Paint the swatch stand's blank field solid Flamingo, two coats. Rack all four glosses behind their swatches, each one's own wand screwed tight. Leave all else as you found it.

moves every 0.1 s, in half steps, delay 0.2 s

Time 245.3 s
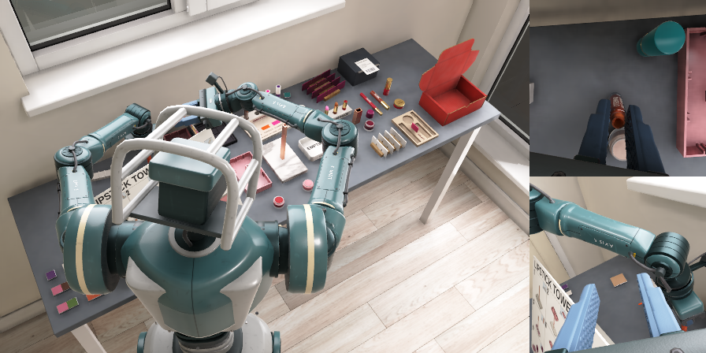C552 R441756495405530490490500599038e550727451 L409824522495598520597500523015e386747444

L500472500499498499500
L500458497499486496500
L503454491500466492500
L507454487498448487500
L505456483497438486500
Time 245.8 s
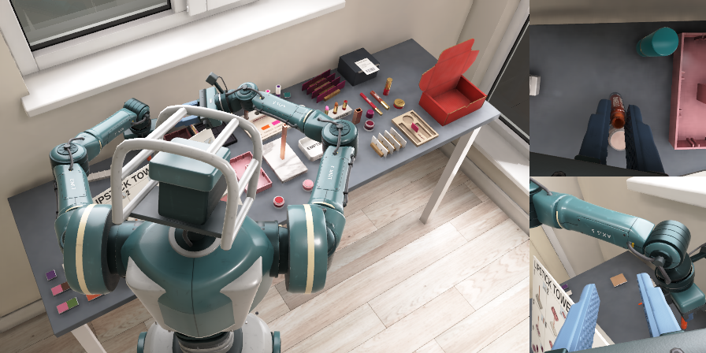C552 R441756495405530490490500599038e550727451 L409815521496598519592496540015e383743444

L507458482496432485500
L507460482494432486500
L508458483494430486500
L507460482496430487500
L507460482494432489500
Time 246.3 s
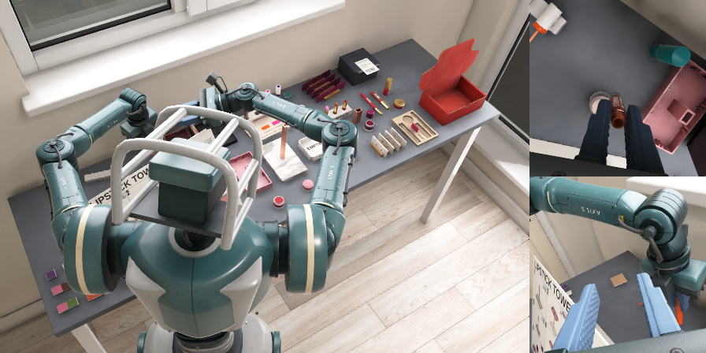C552 R441756495405530490490500599038e550727451 L411804516499599514555489582015e378738442

L507460482494432489500
L508458483493430490500
L508460483493430490500
L505460483493430490500
L505460483491432492500
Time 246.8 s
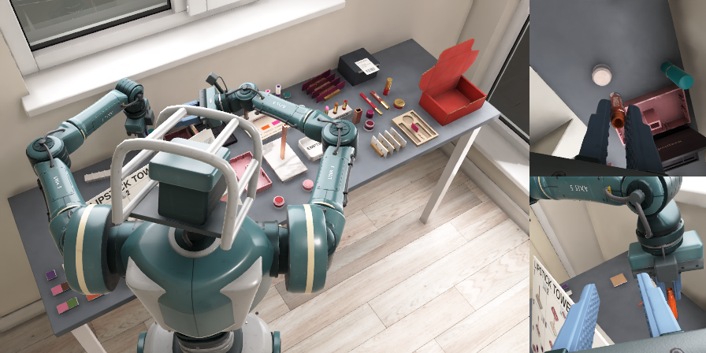C552 R441756495405530490490500599038e550727451 L413793511503600508487492599015e375734441

L507458482491430492500
L508458483490430493500
L505458483490430493500
L507460482489432495500
L507460482489430495500
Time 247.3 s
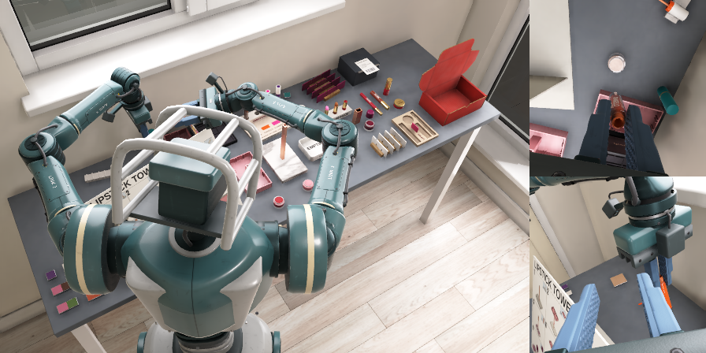C552 R441756495405530490490500599038e550727451 L415781506507600503430503571015e372730440

L508458483489430497500
L507458482489430497500e494478497
L507458482489430497500e496478499
R494498500e500496500 L505460483486430497500e497480497
R483496500e485500504 L505460483486432497500
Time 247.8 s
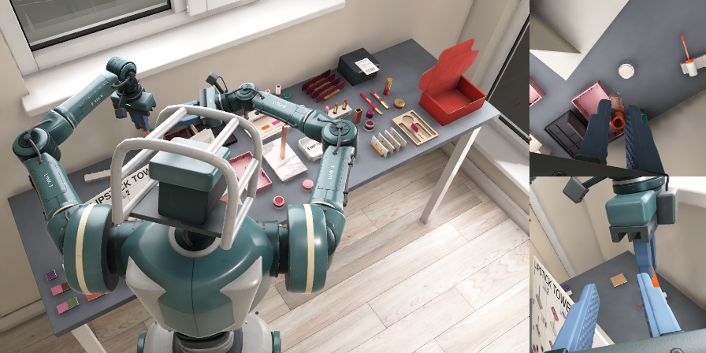C552 R441756495405530490490500599038e550727451 L416771502510599499403510521015e371726439

R470490499 L505460483486432500500
R458484498 L507456482486430500500
R458486501 L508460480484430502500
R466488500 L505458483484432502500
R477492500 L507460484484434502500
